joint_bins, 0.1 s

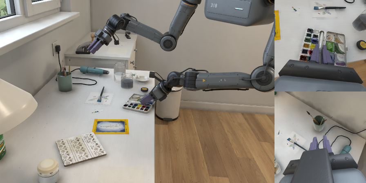R joints 6 15 46 101 -68 -55 22, 503 -532 212, 71 -8 -70, 7 -98 18, 21. L joints 19 11 -70 84 -5 -36 -152, 397 -158 33, 43 -59 -69, -81 -59 0, 12. Torso joints 568. Base. Camera 1063 735 592, -52 -75 -42, -83 56 4

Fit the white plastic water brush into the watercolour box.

128 128 128 128 128 128 128 56 128 128 128 128 128 128 128 73 128 128 128 128
